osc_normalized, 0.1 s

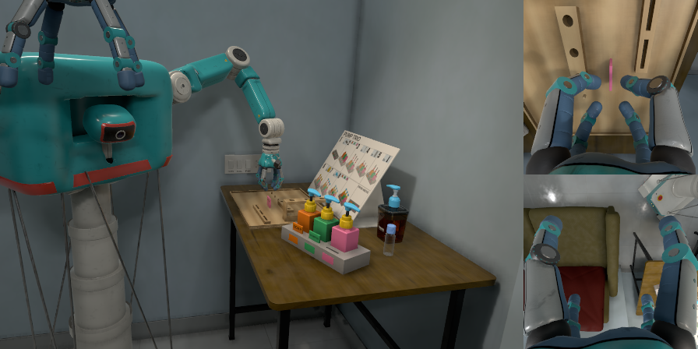R 513 -319 1216, 0 0 -100, 0 100 0, 126, tips 0 -73 123, 72 0 123, 0 72 123, -72 0 123. L 235 555 835, 0 1 -100, 3 -100 -1, 36, tips 0 24 123, 24 0 123, 0 -25 123, -24 0 123. Base. Camera 895 -562 1222, -51 82 -26, 84 53 3

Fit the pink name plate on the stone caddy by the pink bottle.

[0.000, 0.000, 0.000, 0.000, 0.000, 0.000, -1.00, 0.000, 0.000, 0.000, 0.000, 0.000, 0.000, 0.000, 0.000, 0.000, 0.000, 0.000, 0.000, 0.004, 0.000, -0.044, 0.000, 0.001, -0.015, 0.52, 0.000, -0.026, 0.000, -0.026, 0.000, 0.000, 0.000, 0.026, 0.000, 0.025, 0.000, 0.001, 0.000, 0.000, 0.000]
